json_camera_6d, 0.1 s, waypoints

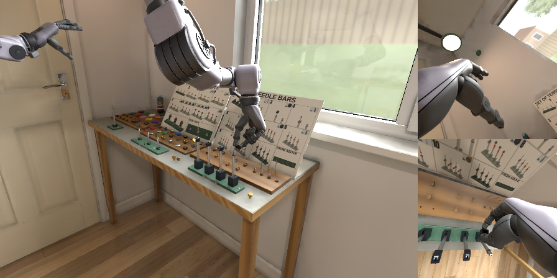R 102 18 803, -51 86 1, 79 46 41, 2, tips 14 34 124, 21 58 125, 5 44 67, -12 42 60, -27 39 54. L -530 -380 940, 48 7 88, -33 94 10, 96, tips 15 12 123, 26 -105 124, 5 -106 125, -16 -106 122, -40 -102 103. Base. Camera 434, 1 -94 -35
{"right": {"position": [0.102, 0.018, 0.803], "rotation": [-0.345, -0.218, 0.913, 0.786, 0.464, 0.408], "gripper": 0.002, "thumb": [0.014, 0.034, 0.124], "index": [0.021, 0.058, 0.125], "middle": [0.005, 0.044, 0.067], "ring": [-0.012, 0.042, 0.060], "little": [-0.027, 0.039, 0.054]}, "left": {"position": [-0.530, -0.380, 0.940], "rotation": [0.814, 0.336, -0.473, -0.328, 0.939, 0.103], "gripper": 0.096, "thumb": [0.015, 0.012, 0.123], "index": [0.026, -0.105, 0.124], "middle": [0.005, -0.106, 0.125], "ring": [-0.016, -0.106, 0.122], "little": [-0.040, -0.102, 0.103]}, "base": [0.000, 0.000, 0.000]}

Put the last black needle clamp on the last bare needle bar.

{"right": {"position": [0.102, 0.011, 0.795], "rotation": [0.124, -0.144, 0.982, 0.893, 0.447, -0.047], "gripper": 0.000, "thumb": [0.016, 0.042, 0.122], "index": [0.021, 0.050, 0.122], "middle": [0.005, 0.045, 0.064], "ring": [-0.012, 0.042, 0.057], "little": [-0.027, 0.040, 0.053]}, "left": {"position": [-0.530, -0.380, 0.940], "rotation": [0.814, 0.336, -0.474, -0.329, 0.939, 0.101], "gripper": 0.096, "thumb": [0.015, 0.012, 0.123], "index": [0.026, -0.105, 0.124], "middle": [0.005, -0.106, 0.125], "ring": [-0.016, -0.106, 0.122], "little": [-0.040, -0.102, 0.103]}, "base": [0.000, 0.000, 0.000]}
